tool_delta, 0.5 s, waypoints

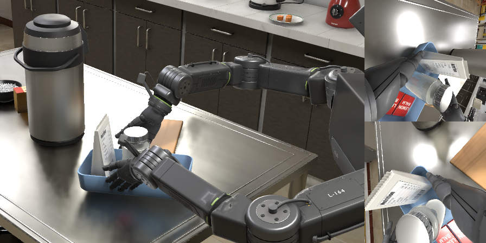R -103 676 1303, -36 38 -85, -36 79 50, 28, tips 47 87 62, 22 125 76, 3 132 81, -16 125 78, -34 106 67. L -92 658 1228, 0 -6 100, 53 -85 -5, 29, tips 47 -87 62, 22 -123 78, 3 -134 78, -15 -127 75, -34 -104 70. Camera 786, 2 42 91, 100 -5 0

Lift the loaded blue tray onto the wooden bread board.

R517465495506501500485i501490510m501492510r502491510l500496503 L516537515492501499484t500500500i501507509m499515516r499516516l500502501
